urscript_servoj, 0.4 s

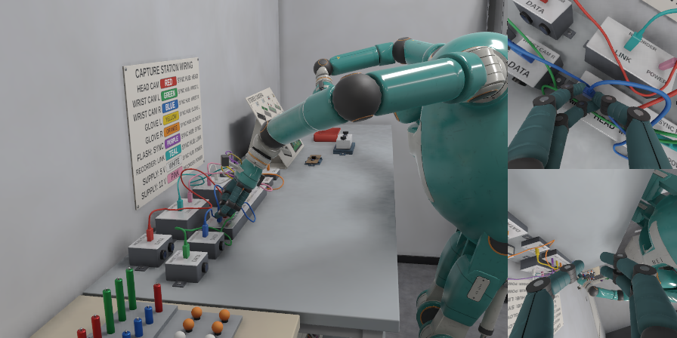R joints 67 91 -65 92 -33 77 16, 413 -309 1004, -12 74 -67, -97 7 25, 23, tips 0 -21 145, 12 19 147, -12 19 147. L joints 79 63 -84 95 -133 60 6, 609 299 861, 56 18 -81, 46 -88 12, 0, tips 0 7 142, 12 -17 148, -12 5 141. Torso joints 474. Base. Camera 229 1506 1275, 23 -94 -24, -97 -23 -3
servoj([1.1716, 1.5867, -1.1261, 1.5985, -0.5821, 1.3404, 0.2778]) # right
rq_move(209) # right
set_thumb([0.000, -0.021, 0.145]) # right
set_index([0.012, 0.019, 0.147]) # right
set_middle([-0.012, 0.019, 0.147]) # right
servoj([1.3774, 1.0919, -1.4591, 1.6521, -2.3210, 1.0559, 0.1124]) # left
rq_move(255) # left
set_thumb([0.000, 0.007, 0.142]) # left
set_index([0.012, -0.017, 0.148]) # left
set_middle([-0.012, 0.005, 0.141]) # left
set_torso([0.474])
set_base([0.000, 0.000, 0.0000])

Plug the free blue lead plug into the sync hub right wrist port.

servoj([1.1775, 1.5870, -1.1235, 1.5977, -0.5830, 1.3424, 0.2818]) # right
set_thumb([0.000, -0.020, 0.145]) # right
set_middle([-0.012, 0.020, 0.147]) # right
servoj([1.3645, 1.0802, -1.4647, 1.6392, -2.3253, 1.0450, 0.1147]) # left
set_thumb([0.000, -0.019, 0.124]) # left
set_index([0.012, 0.017, 0.131]) # left
set_middle([-0.012, 0.018, 0.133]) # left
set_torso([0.473])
